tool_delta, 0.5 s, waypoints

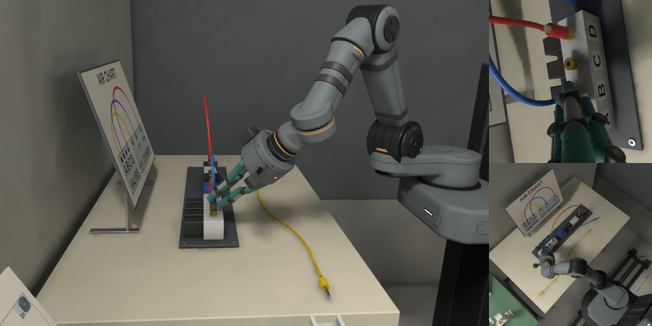R -50 356 935, -63 69 37, 73 35 59, 17. Camera 442, 1 28 96, 100 -3 0

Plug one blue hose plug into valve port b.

R500500499500500500513
